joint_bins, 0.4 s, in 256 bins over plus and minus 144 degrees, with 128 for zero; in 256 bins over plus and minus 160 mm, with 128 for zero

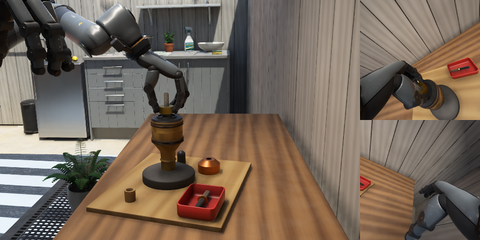R joints 100 50 -55 97 -104 99 -114, 504 9 352, 0 0 -100, 100 0 0, 96, tips 17 -13 122, 29 106 123, 6 107 125, -18 107 121. L joints 91 125 -97 138 65 -63 72, 465 436 198, -1 0 -100, -85 -52 1, 27, tips 16 -24 123, 25 -67 124, 6 -69 124, -14 -62 121. Torso joints 641. Base. Camera 914 -341 398, -45 85 -25, 89 46 -2

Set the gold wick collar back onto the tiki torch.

128 128 128 128 128 128 128 255 128 128 128 128 128 128 128 128 128 128 128 128 133 130 126 120 157 139 74 32 128 128 128 128 128 128 128 128 128 128 128 128 128 128 128 128
